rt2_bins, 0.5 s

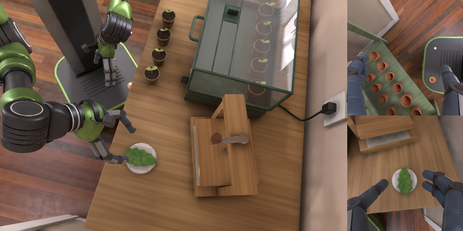R 637 -70 989, 54 40 -74, 69 -71 12, 62, tips 0 -40 145, 12 39 147, -12 39 147. L 282 -10 751, 25 -40 -88, -96 0 -27, 126, tips 0 75 145, 12 -74 147, -12 -74 147. Camera 791 -77 1593, -24 24 -94, 52 85 8

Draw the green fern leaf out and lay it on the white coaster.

0 128 129 130 128 128 128 130 128 128 128 128 128 128 128 128 128 128 128 128 128 128 128 0 128 128 128 128 128 128 128 128 128
